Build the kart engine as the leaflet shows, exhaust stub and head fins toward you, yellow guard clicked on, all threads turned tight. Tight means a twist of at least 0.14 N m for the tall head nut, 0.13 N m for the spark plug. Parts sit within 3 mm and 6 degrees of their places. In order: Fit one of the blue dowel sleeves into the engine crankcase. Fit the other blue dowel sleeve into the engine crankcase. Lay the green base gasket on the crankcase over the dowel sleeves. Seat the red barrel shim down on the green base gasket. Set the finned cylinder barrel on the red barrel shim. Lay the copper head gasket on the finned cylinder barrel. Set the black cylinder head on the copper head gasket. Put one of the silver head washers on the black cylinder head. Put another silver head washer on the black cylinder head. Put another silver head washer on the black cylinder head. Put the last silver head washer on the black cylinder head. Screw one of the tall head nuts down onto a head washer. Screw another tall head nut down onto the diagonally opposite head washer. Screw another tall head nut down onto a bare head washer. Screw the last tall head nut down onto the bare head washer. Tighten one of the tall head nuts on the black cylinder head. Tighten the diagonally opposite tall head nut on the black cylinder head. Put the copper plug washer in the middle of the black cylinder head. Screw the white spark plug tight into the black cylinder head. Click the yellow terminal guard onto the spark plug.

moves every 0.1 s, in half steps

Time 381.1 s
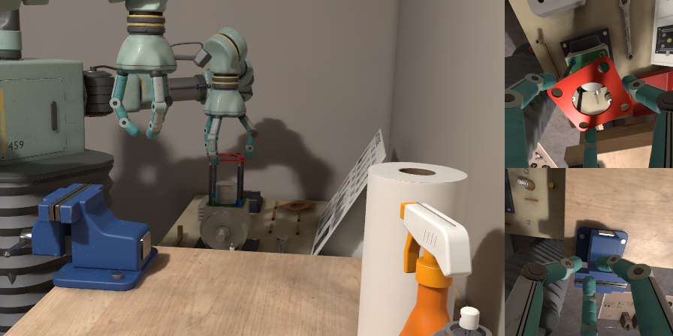C512 R457536496500600500452500412022t500481646i516510647m484510646e394486465 L486564591500600500599500515093t500554647i549475647m453475647e488529656

Li482505499
Lm520506498
Li481505499m520505498
hold
L498496500
L498490500500504500500
L498484500500510500500i480505499
L496480501500522500500i480504499
L496482501500532500500m520505498
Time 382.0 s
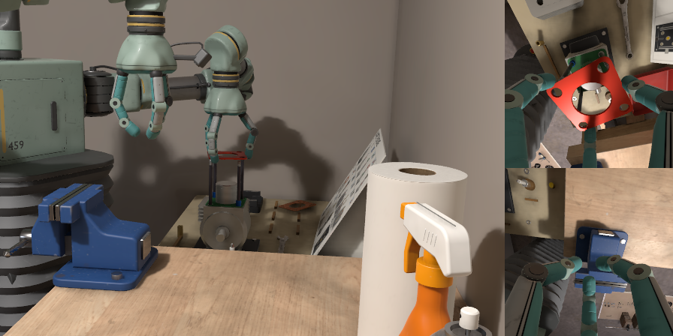C512 R457536496500600500452500412022t500481646i516510647m484510646e394486465 L486563591500600500599500511093t500554647i549474647m453475647e487528656

L495486503500538500500
L497490503500536500500t500495500
L497492503500526500500
L496494501m521505498
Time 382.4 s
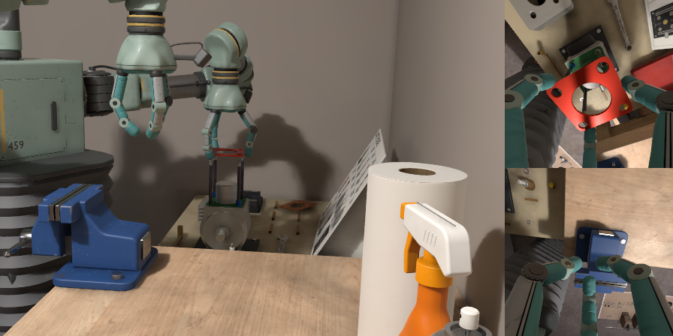C512 R457536496500600500452500412022t500481646i516510647m484510646e394486465 L486561591500600500600500492093t500554647i549474647m453475647e487527657

hold
Li479504499
Li479504498m520505498
hold
L498504498500498498500t500496500m520504498
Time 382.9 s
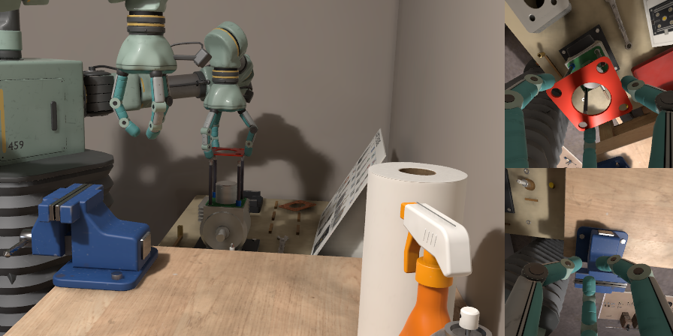C512 R457536496500600500452500412022t500481646i516510647m484510646e394486465 L486561591500600500599500489093t500553647i549473647m453474647e487527657

L500514498
L502522498
L502526498
L500534498500498500500
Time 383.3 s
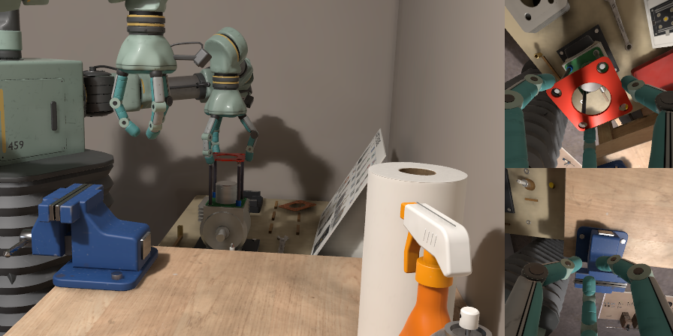C512 R457536496500600500452500412022t500481646i516510647m484510646e394486465 L486565591500600500600500490093t500553647i549473647m453474647e487528657

L498548498
L496560499m520503498
L496566499t500497500i479504498
L496560501
